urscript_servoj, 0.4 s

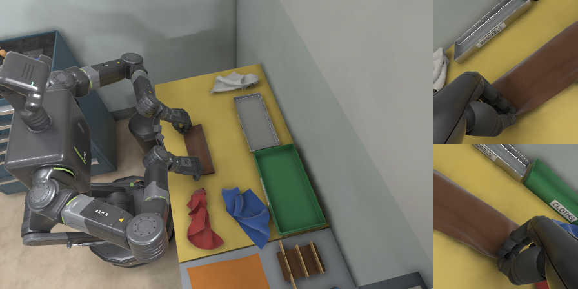R joints 106 38 -115 126 -135 72 -77, 449 -106 17, 0 4 -100, 100 -2 0, 0, tips 16 43 123, 21 55 125, 5 54 125, -12 49 122, -27 52 109. L joints 68 38 -73 126 33 -93 79, 447 93 17, 1 -4 -100, -100 -1 -1, 0, tips 16 -41 125, 21 -51 126, 4 -49 125, -12 -47 122, -27 -49 109. Torso joints 212. Base. Camera 488 -621 1037, 7 51 -86, 97 -23 -6
servoj([1.8444, 0.6595, -2.0096, 2.2036, -2.3645, 1.2554, -1.3422]) # right
rq_move(255) # right
set_thumb([0.016, 0.043, 0.123]) # right
set_index([0.021, 0.055, 0.125]) # right
set_middle([0.005, 0.054, 0.125]) # right
set_ring([-0.012, 0.049, 0.122]) # right
set_little([-0.027, 0.052, 0.109]) # right
servoj([1.1832, 0.6563, -1.2813, 2.1982, 0.5765, -1.6290, 1.3795]) # left
rq_move(255) # left
set_thumb([0.016, -0.041, 0.125]) # left
set_index([0.021, -0.051, 0.126]) # left
set_middle([0.004, -0.049, 0.125]) # left
set_ring([-0.012, -0.047, 0.122]) # left
set_little([-0.027, -0.049, 0.109]) # left
set_torso([0.212])
set_base([0.000, 0.000, 0.0000])

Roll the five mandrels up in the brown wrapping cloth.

servoj([1.8463, 0.6613, -2.0090, 2.2092, -2.3636, 1.2586, -1.3409]) # right
rq_move(253) # right
set_thumb([0.016, 0.037, 0.123]) # right
set_index([0.021, 0.059, 0.124]) # right
set_middle([0.004, 0.061, 0.125]) # right
set_ring([-0.012, 0.056, 0.122]) # right
set_little([-0.027, 0.057, 0.109]) # right
servoj([1.1821, 0.6561, -1.2818, 2.2023, 0.5756, -1.6321, 1.3820]) # left
set_thumb([0.016, -0.047, 0.121]) # left
set_index([0.020, -0.052, 0.125]) # left
set_middle([0.004, -0.056, 0.125]) # left
set_ring([-0.013, -0.059, 0.123]) # left
set_little([-0.028, -0.058, 0.109]) # left
